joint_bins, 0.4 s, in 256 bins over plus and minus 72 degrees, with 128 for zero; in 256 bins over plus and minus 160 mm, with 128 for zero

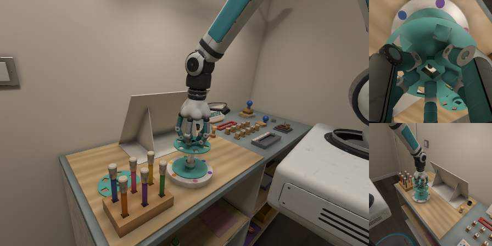R joints -6 18 127 0 35 -70, 470 44 147, 0 0 -100, 23 97 0, 30, tips 0 -23 146, 22 -7 146, 14 19 146, -13 19 146, -22 -7 146. Torso joints 779. Base. Camera 111 480 420, 64 -69 -35, -71 -70 8

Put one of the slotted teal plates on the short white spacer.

128 130 128 128 126 128 25 128 128 128 128 128 128 128 128 128 128 128 128 128 128 128 128 128 128 128
